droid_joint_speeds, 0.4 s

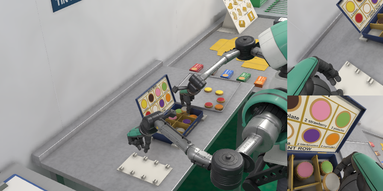R joints 99 25 -100 102 -123 97 -63, 515 -67 68, 0 0 -100, 77 -64 0, 25, tips 15 19 124, 15 74 125, 6 44 67, -10 42 59, -22 41 54. L joints 38 87 -28 112 88 -57 2, 486 359 130, 0 -1 -100, -93 36 0, 14, tips 15 -32 124, 23 -62 126, 7 -61 125, -10 -40 66, -21 -39 59. Torso joints 254. Base. Camera -230 1365 1089, 49 -71 -50, -84 -53 -7

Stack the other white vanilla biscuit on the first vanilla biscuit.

[-0.07, -0.64, 0.06, -0.36, 0.08, 0.18, 0.22, 0.90, 0.000, 0.000, 0.000, 0.000, 0.000, 0.000, 0.000, 0.000, 0.000, 0.000, 0.000, 0.000, 0.000, 0.000, 0.000, 0.00, 0.00, 0.00, 0.00, 0.00, 0.00, 0.00, 0.85, 0.000, 0.000, 0.000, 0.000, 0.000, 0.000, 0.000, 0.000, 0.000, 0.000, 0.000, 0.000, 0.000, 0.000, 0.000, 0.000, 0.000, 0.000, 0.000]
